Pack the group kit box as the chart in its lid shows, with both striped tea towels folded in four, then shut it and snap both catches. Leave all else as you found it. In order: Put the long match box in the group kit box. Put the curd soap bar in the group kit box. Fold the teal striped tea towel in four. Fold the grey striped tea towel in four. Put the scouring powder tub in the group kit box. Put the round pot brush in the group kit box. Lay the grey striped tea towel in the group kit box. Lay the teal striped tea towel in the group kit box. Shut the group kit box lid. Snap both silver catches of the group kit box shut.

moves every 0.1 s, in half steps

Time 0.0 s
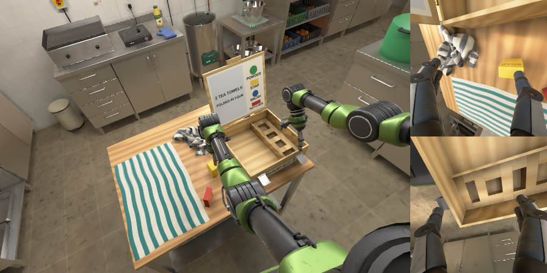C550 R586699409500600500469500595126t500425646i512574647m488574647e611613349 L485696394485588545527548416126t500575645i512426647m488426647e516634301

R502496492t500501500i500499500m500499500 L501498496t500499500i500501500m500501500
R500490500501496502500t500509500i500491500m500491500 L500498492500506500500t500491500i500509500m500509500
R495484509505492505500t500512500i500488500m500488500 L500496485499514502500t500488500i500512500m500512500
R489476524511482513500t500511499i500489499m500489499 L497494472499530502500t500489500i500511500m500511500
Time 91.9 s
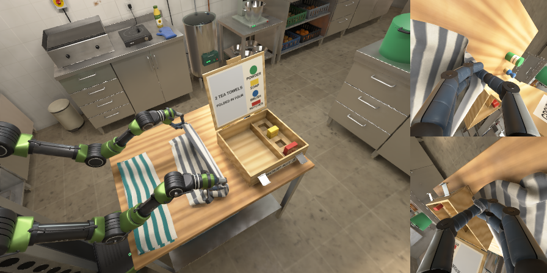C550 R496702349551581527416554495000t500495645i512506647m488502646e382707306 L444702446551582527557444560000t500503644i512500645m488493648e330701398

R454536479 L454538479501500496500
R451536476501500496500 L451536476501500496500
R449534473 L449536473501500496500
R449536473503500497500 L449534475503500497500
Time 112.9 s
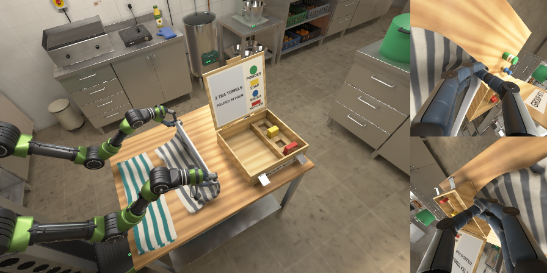C550 R489688348552581528417555496000t500495645i512507647m488502646e382707306 L437694445552581528557443559000t500503644i512500645m488493648e326705397

R545538525 L544532527497500503500
R533526517497500503500 L533522522497500503500
R522518510 L523516515
R511506505
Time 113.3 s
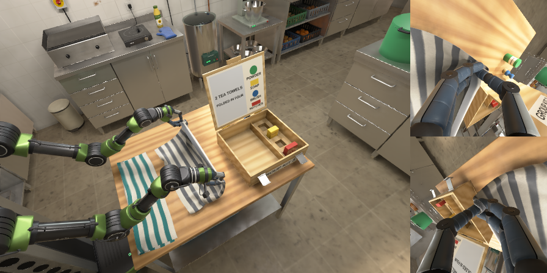C550 R495693351550582527416553495000t500495645i512507647m488502646e385704308 L443699449550582527558445560000t500503644i512500645m488493648e330701399

hold
hold
R498498499
L498498501
hold
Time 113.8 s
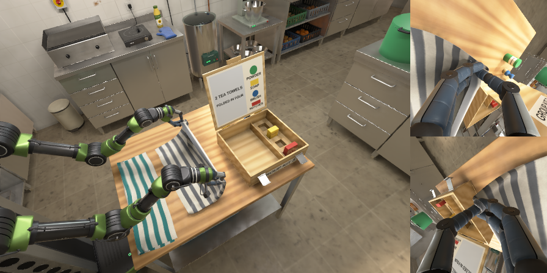C550 R496693351550582527416553495000t500495645i512507647m488502646e385704308 L443699449550582527558445560000t500503644i512500645m488493648e330700399

hold
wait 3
R494500498 L492500498
R491504495 L485502494
R484510491 L472506488
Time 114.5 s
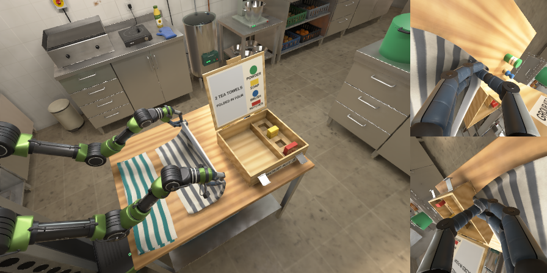C550 R495694351551582527416553495000t500495645i512507647m488502646e384704308 L442699449550582527558445560000t500503644i512500645m488493648e330701399

R478514488 L462510481
R471522486 L453514476
R464528482 L447520473
R458532478501500498500 L447522475501500498500
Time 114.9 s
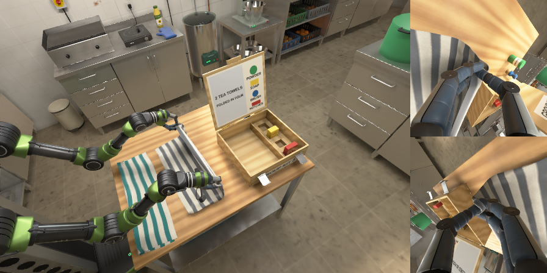C550 R490698348551582527416554495000t500495645i512507647m488502646e380708306 L435702444551582527557445560000t500503644i512500645m488493648e325707396

R456534477 L449526475
R455536475501500496500 L451528476502500499500
R453538474 L453528476502500499500
R451540474501500496500 L455530477503500497500
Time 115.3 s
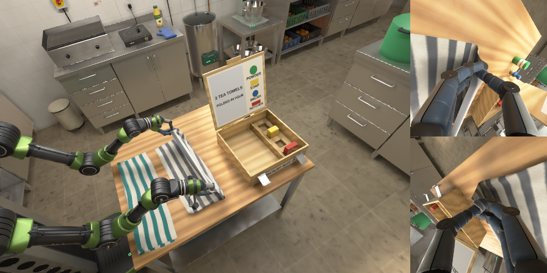C550 R483704344552581527417555496000t500495645i512507647m488502646e372715303 L427707440552581528557443559000t500503644i512500645m488493648e317714393

R451538474501500496500 L456530477501500496500
R453538474501500496500 L458530478501500496500
R453538474 L458530478
R455538475501500498500 L460530480501500498500
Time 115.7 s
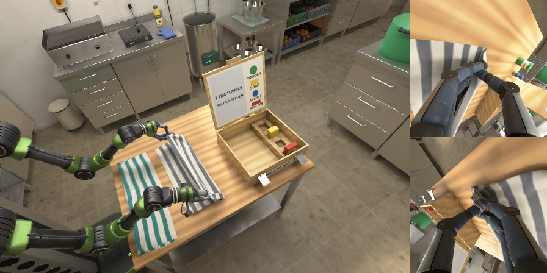C550 R475711340554580528418557496000t500495645i512507647m488502646e363721298 L420712436553580529556442559000t500503644i512500645m488493648e308719390

R458538478501500498500 L460530480501500498500
R462534479 L463528483
R466532482 L465528484
R469530483 L469530485
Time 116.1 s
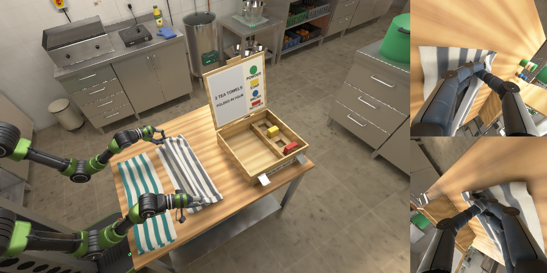C550 R469717336554579528418557497000t500495645i512507647m488502646e354725295 L414717433554579529555441559000t500503644i512500645m488493648e301723387

R471530484 L469530485
R469530483 L471530486
R471528486 L471528486
R473524486 L473526486
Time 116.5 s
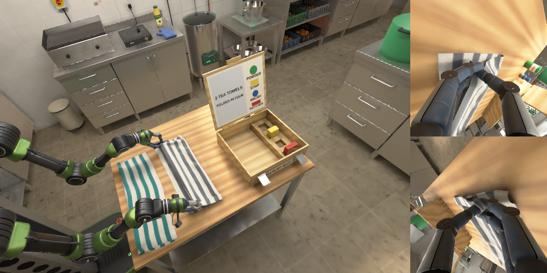C550 R464722334554579528418557497000t500495645i512507647m488502646e348727292 L409723430554579529555441559000t500503644i512500645m488493648e294726385

R477522487 L476522489
R482516491 L481518493
R488512492 L487510494
R493506496 L490506497
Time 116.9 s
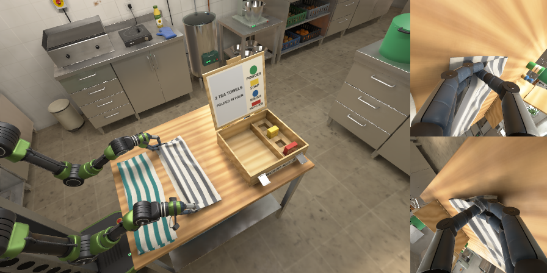C550 R462725332554579528418557497000t500495645i512507647m488502646e343729291 L406726429554579529555441559000t500503644i512500645m488493648e290727384

hold
hold
hold
hold
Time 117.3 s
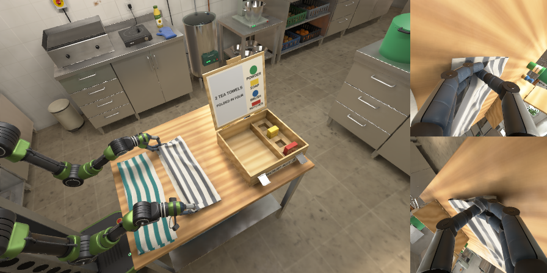C550 R461726332554579528418557497000t500495645i512507647m488502646e343729291 L406726429554579529555441559000t500503644i512500645m488493648e289728384

hold
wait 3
Rt500514492i500486493m500491495 Lt500488493i500508495m500514492
Rt500496499i500504498m500508500 Lt500506499i500491500m500497497
Rt500478501i500521500m500523501 Lt500525502i500474501m500485499
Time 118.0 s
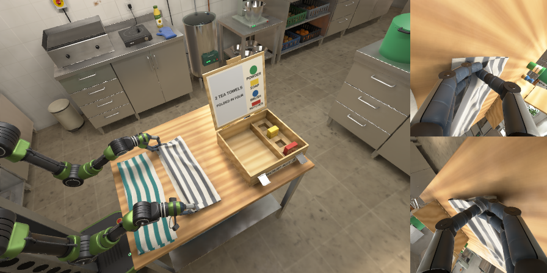C550 R461726332554579528418557497000t500493644i512509646m488505645e343729291 L406726429554579529555441559000t500505643i512496645m488491646e289728384

Rt500472502i500520500m500529502 Lt500525503m500479500
Rt500476501i500522500m500527500 Lt500525502i500478501m500474500
Rt500488500i500512500m500514500 Lt500513500i500486500m500484499
Rt500496500m500507500 Lt500507500m500493500
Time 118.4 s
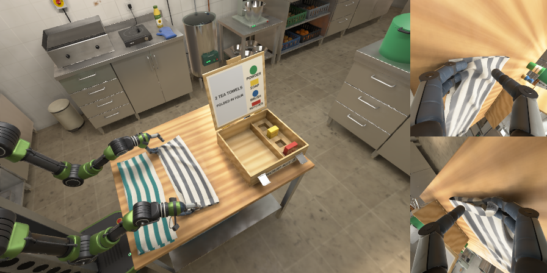C550 R461726332554579528418557496048t500466646i512531647m488532646e343729291 L406726429554579529555441559048t500533645i512471646m488466646e290728384

Lm500499500
Ri500503500m500503500 Li500496500m500501500
Ri500504500 Li500496501m500501500
Li500496501
R496498499i500504500 Li500495501
Ri500504500m500501500 L498498499
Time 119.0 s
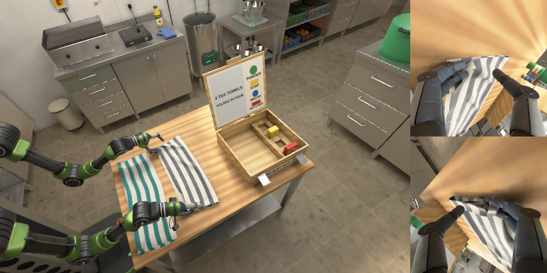C550 R461725332554579528418557496050t500466646i512532646m488534646e343729291 L406726429554579529555441559049t500534646i512469646m488467646e290727384

R496496499 L498496499
R496490499i500504501 L496490499i500494501
R494482498m500500501 L493482496
R492468498m500499500 L491470495
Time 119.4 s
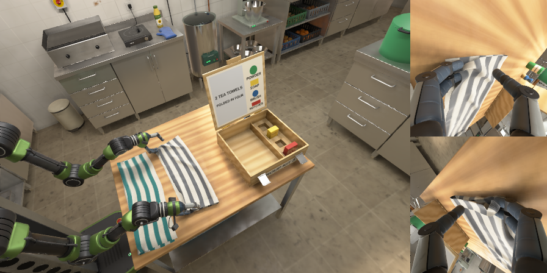C550 R461724332554579528418557496052t500466646i512535647m488535647e343729291 L406724429554579529555441559052t500534646i512464647m488467646e290727384

R491454495i500499500m500498500 L491456495i500501500
R484446498i500498500 L484446498498498499500i500503500
R473442499499500504500 L474442497496494501500
R455446504497500510500i500498500 L455446498491486502500
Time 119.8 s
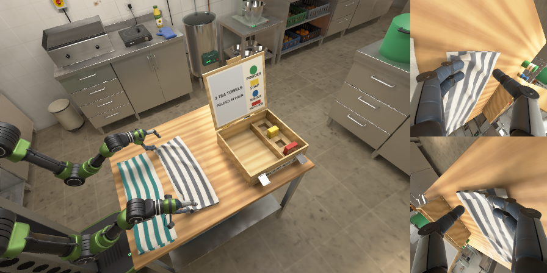C550 R458715331553580528417556496051t500466646i512534647m488533647e345728291 L403715428553580529554442561051t500534646i512466647m488467646e292727384

R435452509494502515500 L434452500486478504500
R413462513492504521500 L411462500480468505500
R394470516491504525500 L392472501475462508500
R383476517490504528500 L379478502471456508500
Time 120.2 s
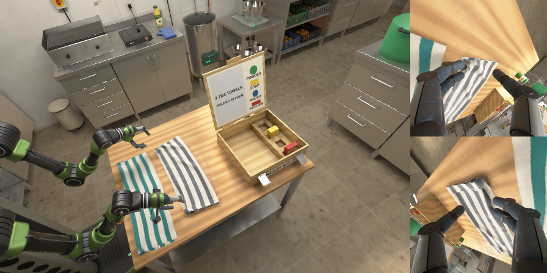C550 R443709333544587523411546496050t500466646i512533647m488533647e345728293 L387709428546584528543451576051t500534646i512466647m488467646e291727384

R379480518488506530500 L375480502471454508500
R378480520487506532500 L373482502471454508500
R378480520487506532500 L373482502470454510500
R385482518488504530500 L381482502471458508500
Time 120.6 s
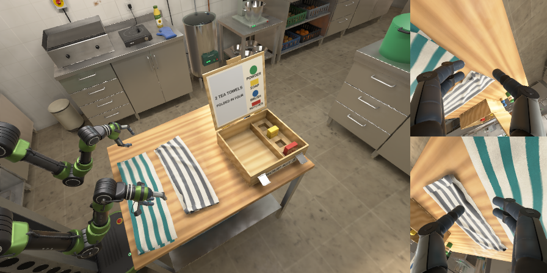C550 R422706336529594515405530496050t500466646i512533647m488533647e345727298 L366706428535591523522468592051t500534646i512467647m488467646e289728384

R396484517491504526500 L392484501473462509500
R416488512492504523500 L413486501479468507500
R437490509493502517500 L436490499486476506500
R461494506495502511500 L461494499490486506500
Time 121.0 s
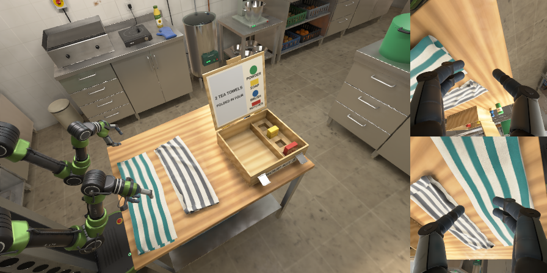C550 R408704338518598510402519497050t500466646i512533647m488533647e346726303 L351704428529594518506480598051t500534646i512467647m488467646e289727386

hold
hold
hold
hold
R499496498 L498496499
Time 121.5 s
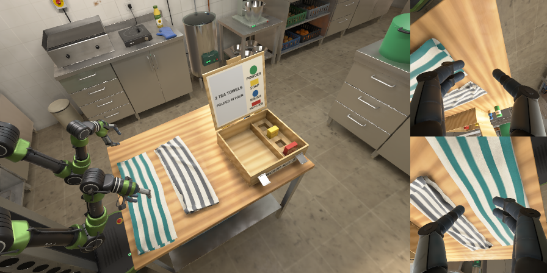C550 R407704339517598509401517497050t500466646i512533647m488533647e346726304 L350704428527595517505481598051t500534646i512467647m488467646e290727386

R498486499e502488501 L498486499e500488500
R498474499e502476501 L498474499e500476500
R498460499e501460498 L498460499e498460499
R498450499e502452501 L499450498e500452500
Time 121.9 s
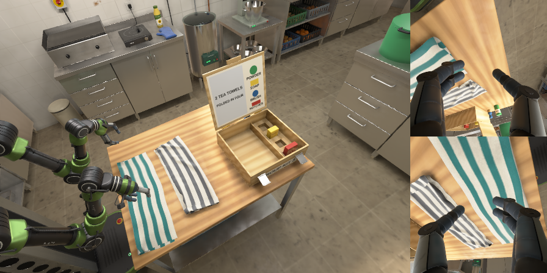C550 R407701339516598510401517497050t500466646i512533647m488533647e346723304 L350701428527595517505481598051t500534646i512467647m488467646e290724386

R499438498e509444505 L499438498e508444502
R499434498e510442507 L499434498e512442503
R498438499e507444504 L498438499e508444502
R498444499e504446501 L498444499e502446501
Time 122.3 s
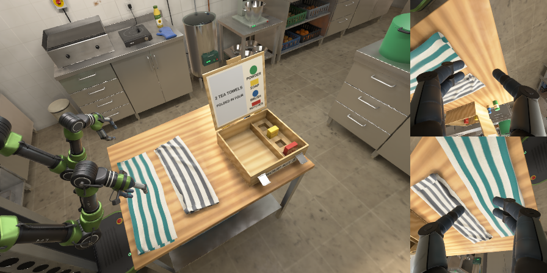C550 R407690338516598510401517497050t500466646i512533647m488533647e348713305 L350690428527595517505481598051t500534646i512467647m488467646e292714387

R498446499e502446501 L498446499e500448500
R498446499e502446501 L498446499e500448500
R498448499e501448498 L498448499e498448499
R498448499e501448498 L498448499e498448499
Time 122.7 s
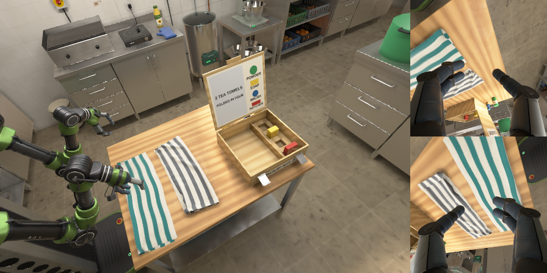C550 R407681339516598510401517497050t500466646i512533647m488533647e348704305 L350681428527595517505481598051t500534646i512467647m488467646e292705387

R498446499e500448500 L498446499e500448500
R499446498e502446501 L498444499e500448500
R499446498e502446501 L498446499e500448500
R499448498e501448498 L499448498e498448499
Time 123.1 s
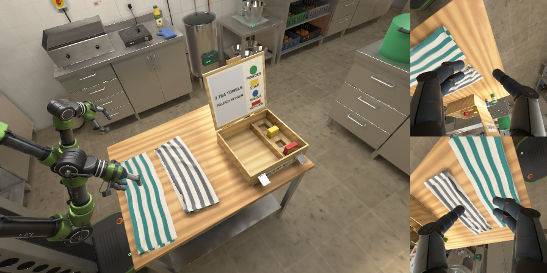C550 R407672339516598509401517497050t500466646i512533647m488533647e348695305 L350672428527595517505481598051t500534646i512467647m488467646e292696387

R498448499e500448500 L499448498e498448499
R498446499e502446501 L499446498e500448500
R498446499e502448501 L498446499e500448500
R498446499e502448501 L498446499e500448500
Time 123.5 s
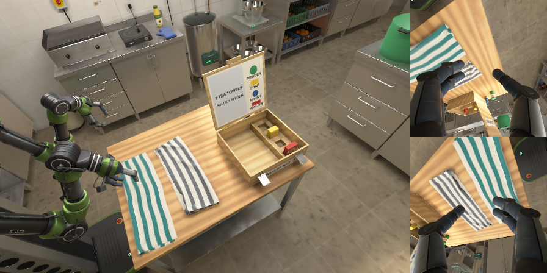C550 R407663339516598509401517497050t500466646i512533647m488533647e348686305 L350663428527595517505481598051t500534646i512467647m488467646e292687387

R498452499e497450495 L498452499e494450498
R496462499e490454491 L498462499e485454494
R496476499e490470491 L496476499e487468494
hold
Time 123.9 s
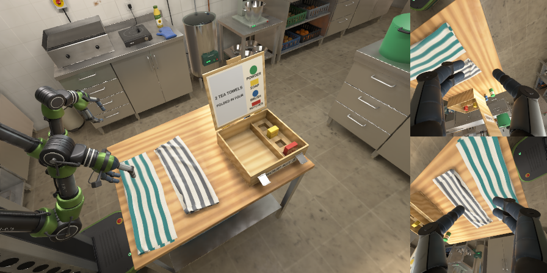C550 R407656339516598509401517497050t500466646i512533647m488533647e346678304 L350656428527595517505481598051t500534646i512467647m488467646e290679386

hold
hold
hold
B499502499
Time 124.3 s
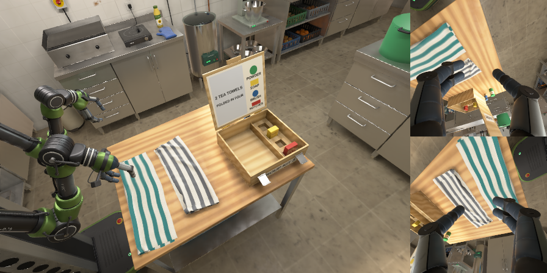C550 R407656339516598509401517497050t500466646i512533647m488533647e346677304 L350656428527595517505481598051t500534646i512467647m488467646e290679386

B497507494
B494516487
R494496500 B490526480
B486535474
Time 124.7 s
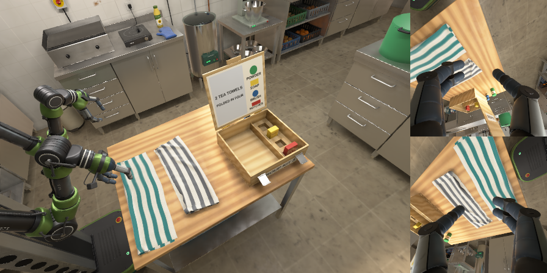C550 R403656337516598509401516500050t500466646i512533647m488533647e340677305 L349656429527595516508481598051t500534646i512467647m488467646e287679390

B483543468
B481550463
B480556458
B479560455
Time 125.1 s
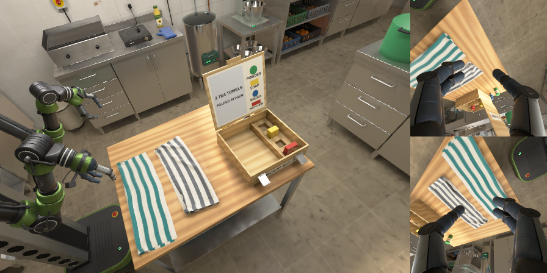C550 R386655338518598507402517511050t500466646i512533647m488533647e321677312 L342655435529595513518481596051t500534646i512467647m488467646e277679402

B477563452
B476566450
B476567449
B477566450
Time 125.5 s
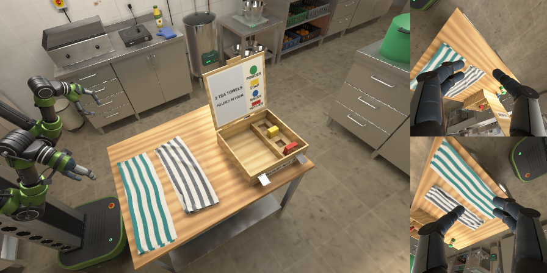C550 R365655340518598505405517525050t500466646i512533647m488533647e297677324 L336655443531595509532481593051t500534646i512467647m488467646e267679419

B477563453
B478560455
B480555458
B482549463
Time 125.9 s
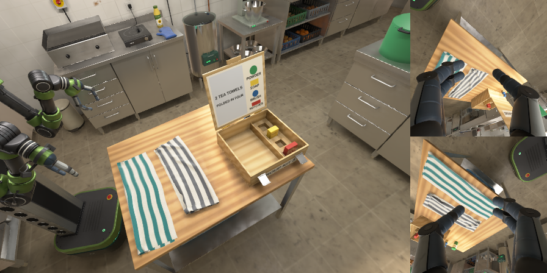C550 R346655346519598502409517537050t500466646i512533647m488533647e277677339 L331656452532595504544481588051t500534646i512467647m488467646e259678437

B484541469
B487533474
B490525481
B494516488
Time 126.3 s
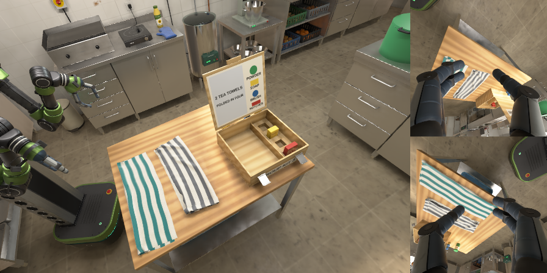C550 R335655351519598500412517544050t500466646i512533647m488533647e266677348 L328656457532595501551482584051t500534646i512467647m488467646e256678448

L500498494 B497507495
B500504496
B500509491
B499518484
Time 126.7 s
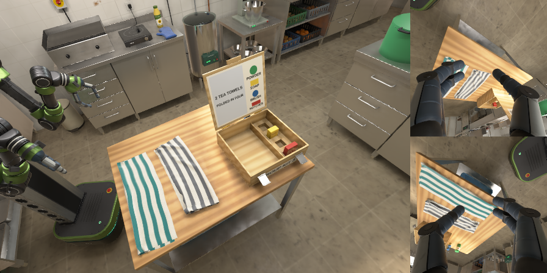C550 R334656350519598500413517546050t500466646i512533647m488533647e264677351 L329655456532595501553481583051t500534646i512467647m488467646e256678450

B498526478
B498533472
B498539466
B498545460
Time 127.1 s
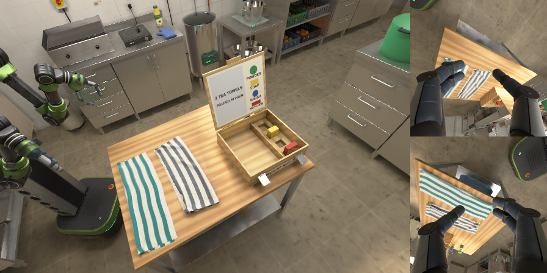C550 R328655355519598499417517553050t500466646i512533647m488533647e259677360 L332655461532595498559481578051t500534646i512467647m488467646e259679460

B498551454
B499556450
B499560446
B499564443
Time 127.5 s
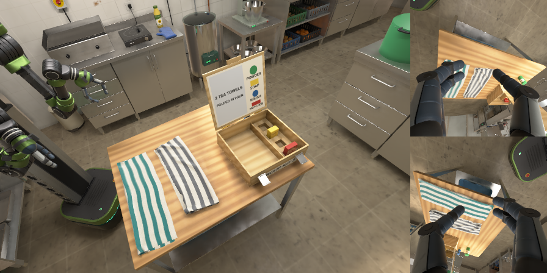C550 R320656361519598496425517564050t500466646i512533647m488533647e252677376 L338655465531595494570481569051t500534646i512467647m488467646e266678475

B498567441
B499569439
B499570437
B499571436
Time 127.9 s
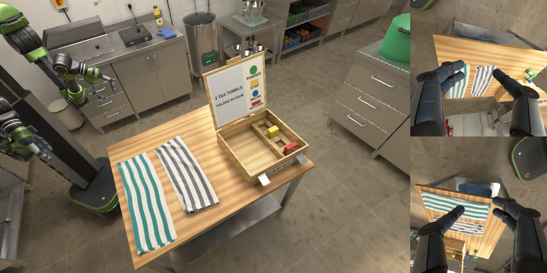C550 R310655372518598493438517577050t500466646i512533647m488533647e246677398 L347655471530595488581481556051t500534646i512467647m488467646e278678493

B499571437
B499570438
B498568440
B498565442
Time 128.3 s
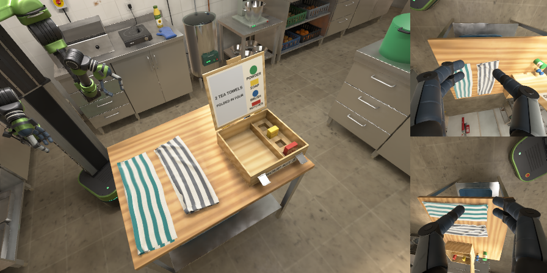C550 R303655384516598490453517587050t500466646i512533647m488533647e245677422 L358656474527595483590481540051t500534646i512467647m488467646e293678509

B499562445
B499558449
B498553453
B498547458
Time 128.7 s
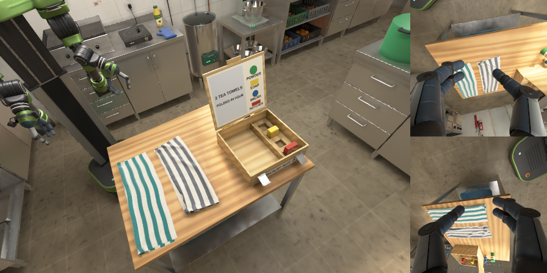C550 R299655395514598487467517593050t500466646i512533647m488533647e247677441 L367656476524595479595482526051t500534646i512467647m488467646e308678520

B498541463
B499534469
B499528475
B499521482
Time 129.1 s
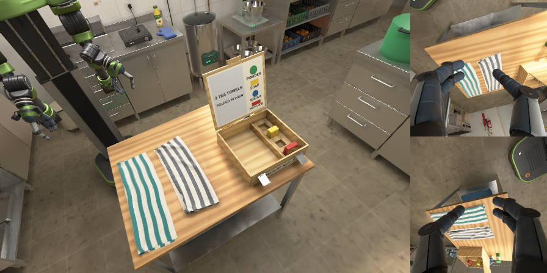C550 R297655402513598486476517596050t500466646i512533647m488533647e250677453 L372656476522595477597481517051t500534646i512467647m488467646e318678525

B499513488
B500506495
B500504498
B501507499
